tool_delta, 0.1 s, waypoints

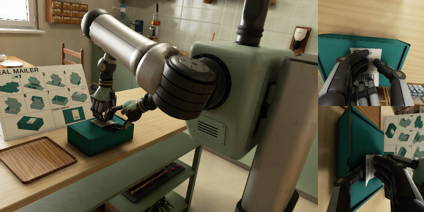R -150 452 953, -78 60 16, -53 -78 33, 16, tips 0 -20 145, 23 14 146, 0 14 146, -23 14 146. L -195 462 1008, -2 100 -1, 64 2 77, 9, tips 0 14 145, 23 -13 146, 0 -13 147, -23 -14 147. Base. Camera 1380, 4 35 93, 99 -12 0

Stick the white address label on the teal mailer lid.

R505495490500500500499t500502499i500501500m500501500r500501500 L500501507500499500502t500503501i500500500m500500500r500497501 B500500500
